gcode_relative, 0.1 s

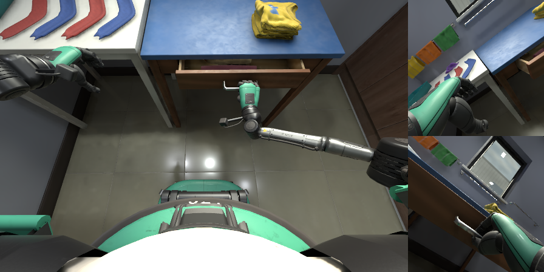R 578 -155 657, 75 1 -67, 67 0 75, 0, tips 15 49 121, 17 56 125, 5 45 122, -12 51 119, -28 62 109. L 497 331 819, 25 -5 -97, -97 0 -25, 68, tips 15 -5 124, 21 -88 125, 4 -88 126, -13 -88 122, -27 -89 109. Base. Head 0 56. Camera 163 0 1178, 35 0 -93, 0 -100 0

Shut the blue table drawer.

T1 G91 G1 X5.6 Y0.0 Z-0.1 A0.0 B-0.2 C-0.1 S0.0
T2 G91 G1 X0.0 Y0.0 Z0.0 A0.0 B0.0 C0.0 S68.8
